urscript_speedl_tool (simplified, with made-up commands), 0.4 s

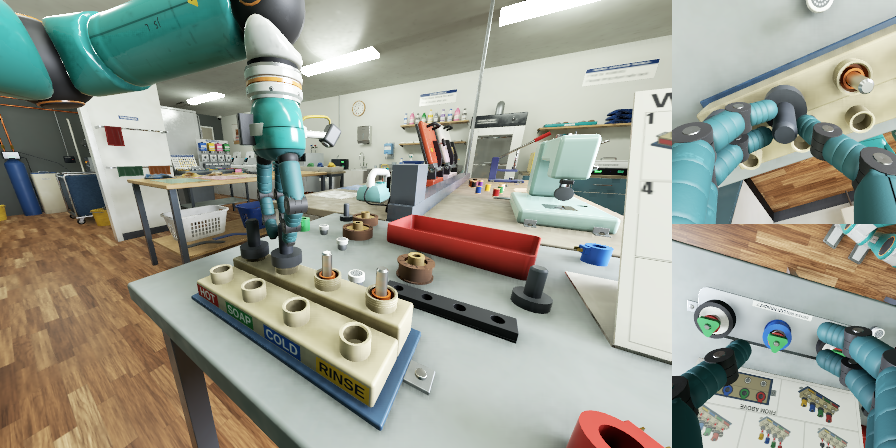R 384 -56 -133, 1 100 1, -96 0 27, 49, tips 0 -34 146, 12 33 147, -12 33 147. L -66 87 276, 0 100 0, 50 0 -87, 15, tips 0 17 145, 12 -13 146, -12 -16 146. Base. Camera 186, 0 28 96, 100 0 0

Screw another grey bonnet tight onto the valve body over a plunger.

right: speedl(in_tool([0.000, 0.000, 0.000, 0.00, 0.00, 0.00]), a=5)
right: rq_move(154)
right: set_thumb([0.000, 0.000, 0.000])
right: set_index([0.000, 0.000, 0.000])
right: set_middle([0.000, 0.000, 0.000])
left: speedl(in_tool([0.003, -0.001, 0.000, 0.00, -0.01, -2.00]), a=5)
left: rq_move(227)
left: set_thumb([0.000, 0.000, 0.000])
left: set_index([0.000, 0.000, 0.000])
left: set_middle([0.000, 0.000, 0.000])
set_base([0.000, 0.000, 0.000])
